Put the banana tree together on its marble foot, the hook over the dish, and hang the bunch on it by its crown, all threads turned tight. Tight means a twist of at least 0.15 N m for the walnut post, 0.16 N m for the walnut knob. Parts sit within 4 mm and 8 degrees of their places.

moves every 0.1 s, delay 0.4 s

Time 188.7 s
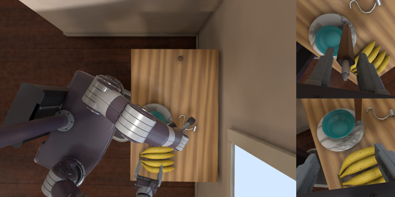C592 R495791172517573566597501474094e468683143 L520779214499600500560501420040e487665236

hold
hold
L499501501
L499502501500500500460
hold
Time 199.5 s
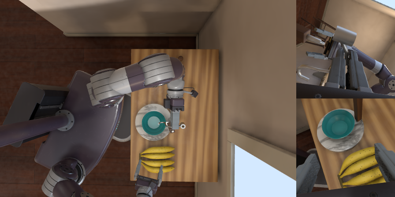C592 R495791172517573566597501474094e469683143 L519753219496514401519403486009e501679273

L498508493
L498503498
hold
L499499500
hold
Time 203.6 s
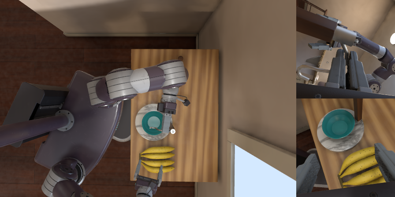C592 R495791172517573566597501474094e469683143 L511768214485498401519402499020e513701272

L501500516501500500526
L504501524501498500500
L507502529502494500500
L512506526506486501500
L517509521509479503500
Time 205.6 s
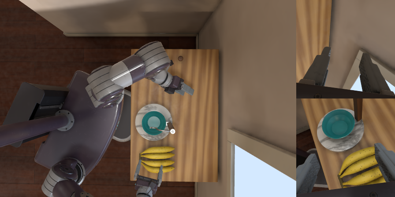C592 R495791172517573566597501474094e469683143 L541789260575556465560420503050e498689283

L502518531492466516500
L499519531491468517500
L496521532490470519500
L493524534490474521500
L489525535489478522500
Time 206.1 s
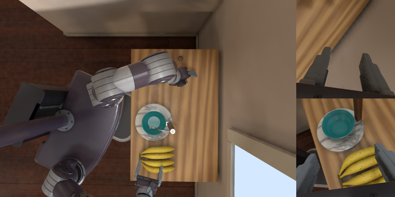C592 R495791172517573566597501474094e469683143 L545801278563577504567443548050e503687275

Re500501500 L487523533490481521500e516516528
Re500501500 L485521530491484519500e517518530
L486522524491486516500e511523527
L488526519493489512500
L491527512497493507500
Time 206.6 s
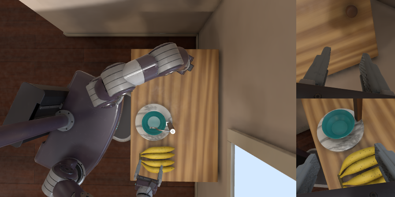C592 R495791172517573566597501474094e469683143 L542814297524597509548480585050e509691282

L496523505499497503500
L499516500
L499507499
hold
L499499500
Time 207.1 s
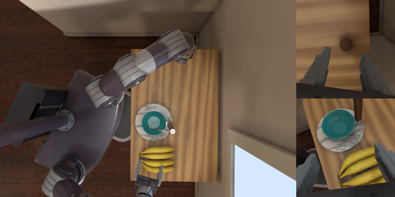C592 R495791172517574566597501474094e469683143 L537829307500600499532501595050e515704295

hold
Re497501502 L500502500
L501510500501500499500
L502517499
L502522499
L501524500
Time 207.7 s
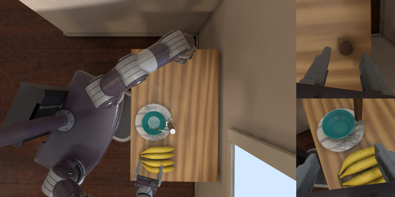C592 R495791172517573566597501474094e469683143 L537832307500600499532501595050e516709296

L500520500
L499513499
L498505499
hold
hold
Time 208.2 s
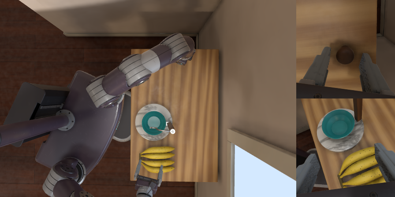C592 R495791172517573566597501474094e468683143 L538843307500600500532500595050e517719296

L499499500500500500460
L499499500500500500460
L499499500500500500468
hold
L499498499
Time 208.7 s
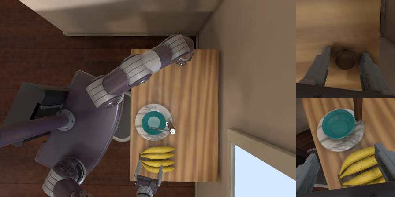C592 R495791172517573566597501474094e468683143 L538846307500600500532500595047e518723297

hold
hold
L499491500
L499482499
L498472494500495500500
L496465486500488500500
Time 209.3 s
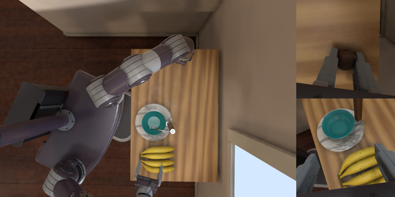C592 R495791172517573566597501474094e468683143 L538846307500600500532500595028e518722297

L494461475500477500500
L492461464500468500500
L492461459500464501500
L491462458500463501500
L491461458500463501500
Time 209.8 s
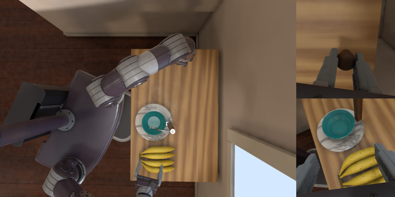C592 R495791172517573566597501474094e468683143 L537833303501600501518499598028e517711294

L490461457499464501500
L490461457499465500500
L491461457499465500500
L491462458499465501500
L491461458499466501500
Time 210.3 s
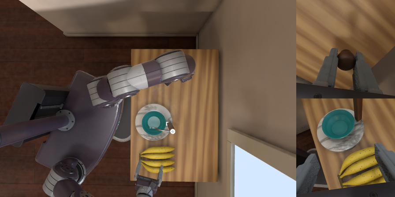C592 R495791172516573566597501474094e468683143 L533811280500600502452498588028e513689277

L491462458499467500500
L491461458500467500500
L491461458500467501500
L491461457499467501500
L491462458499467500500
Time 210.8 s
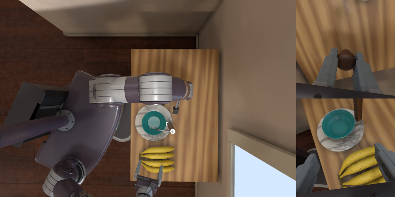C592 R495791172516573566597501474094e468683143 L528790257500600501408500539028e500671259

L492462458499467500500
L492462458499467501500
L492464459499468501500
L493477468499474500500
L495492478500482500500
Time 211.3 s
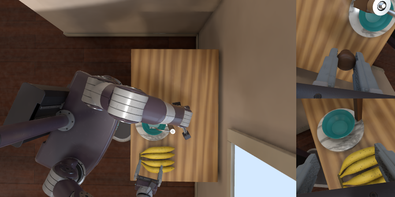C592 R495791172517573566597501474094e468683143 L523769234500600501403500477028e482659249

L498505488500491500500
L499512497
L499509501
L499502501499500500500
hold
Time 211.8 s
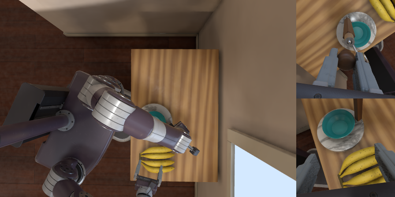C592 R495791172517573566597501474094e468683143 L519757217500600501423500436028e474655245

hold
hold
L499501499
L500503498
L500503497
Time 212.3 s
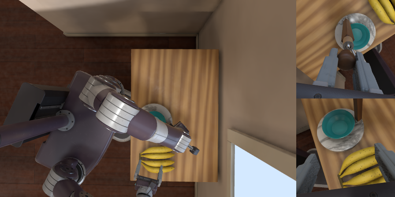C592 R495791172517573566597501474094e468683143 L519760216499600500424499435028e476656244

L499503497500500499500
L499504498
L499504498
L499503499
L499503500
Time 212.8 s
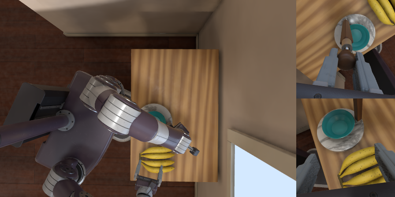C592 R495791172517573566597501474094e468683143 L520762215499600500424499435028e477657243

L499503501
L499502501
L499501500
L499501500
L499502501
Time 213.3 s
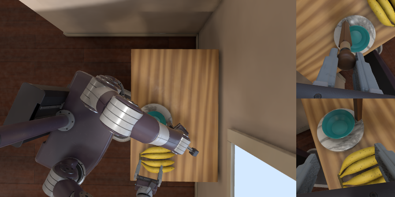C592 R495791172517573566597501474094e468683143 L520764214500600500424500435028e478658242

L499502501
hold
L499501500
L499502499
hold
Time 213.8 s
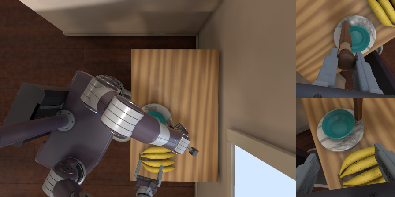C592 R495791172517573566597501474094e468683143 L520765214500600500424500435028e479658241

L499499500
hold
hold
hold
hold
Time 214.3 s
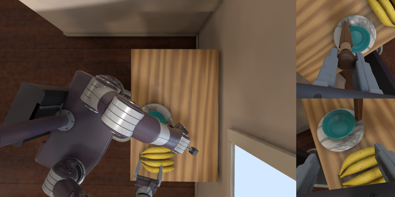C592 R495791172517573566597501474094e468683143 L520766215500600500424500435028e480658241

hold
L499499500500507500500
L499499500500514500500
L499499500500510500500
L499498500
L499497499500501500500
hold
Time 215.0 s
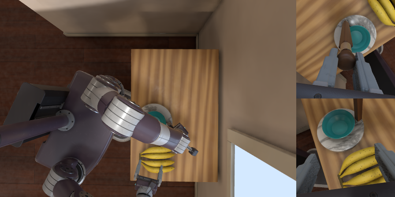C592 R495791172517573566597501474094e468683143 L520766215500600500421500439028e479658241

hold
L499497500500523500500
L500497500500546500500
L500497500499552500500
L500497500499553500500
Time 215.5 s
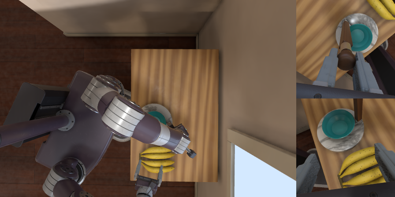C592 R495791172517573566597501474094e468683143 L520766215500600500416500447028e479658241

L500497500499554501500
L499497499499553501500
L499497499499553501500
L499497499500553501500
L499497500500553500500
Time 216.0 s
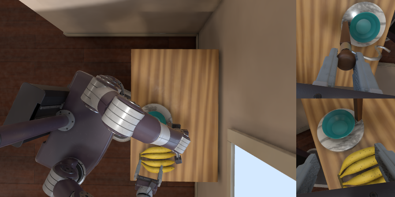C592 R495791172517573566597501474094e468683143 L520766215501600500402500520028e479658241

L499497500500554501500
L499497499500554501500
L499497500499553501500
L498497500499553501500
L498497499499554500500
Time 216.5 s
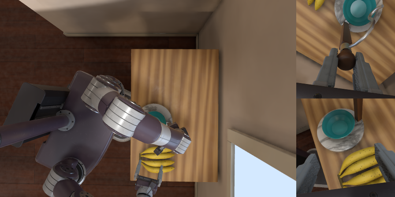C592 R495791172517573566597501474094e468683143 L521766214500600500467500594028e480659241

L498497499499554500500
L498497500499554501500
L498497500499553501500
L498497500499553501500
L498497500500554501500
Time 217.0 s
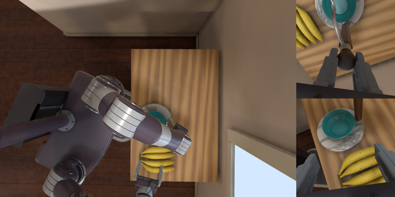C592 R495791172517573566597501474094e468683143 L521766214500600500564500577028e480659240

L498497500500554501500
L498497501499553501500
L498497501499553501500
L498497501500554500500
L498497501500554500500
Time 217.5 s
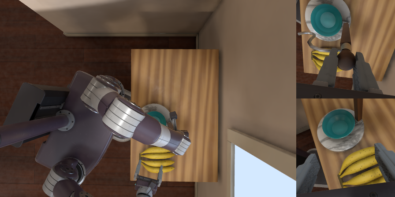C592 R495791172517573566597501474094e468683143 L520766213500600501599500483028e480659240

L498497501500553501500
L499497501500550500500
L499497501500530500500
L499497500500510500512
hold
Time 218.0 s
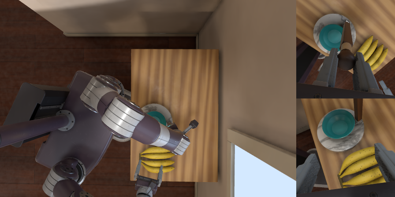C592 R495791172517573566597501474094e468683143 L520766214500600501536501407028e479659241

L498499501500496500500
L498500501500477500500
L499499501500456500500
L499499501500447500500
L499500500501447499500
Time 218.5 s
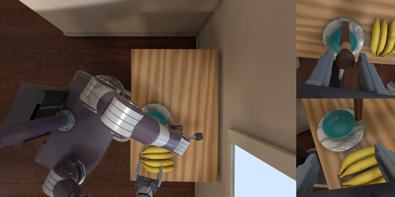C592 R495791172517573566597501474094e468683143 L520765214500600501488501401040e479659241

L499500500501447499500
L499499500500447500500
L499499501500447500500
L499499501501447500500
L498499501501446500500
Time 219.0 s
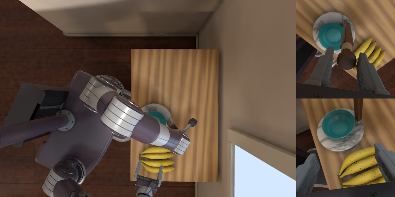C592 R495791172517573566597501474094e468683143 L520765214500600501561501421040e479659241

L498499500501446499500
L499499500500447499500
L499499500500447500500
L499500501500446500500
L499500501501446499500
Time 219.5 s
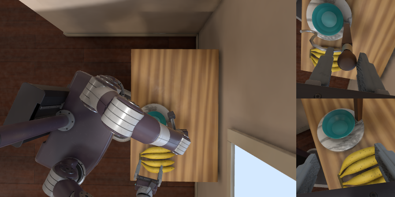C592 R495791172517573566597501474094e468683143 L520765214499600500599501512040e479659241

L499499500501447499500
L499499500500447500500
L499499501500446500500
L499499501500447499500
L499499500500447499500
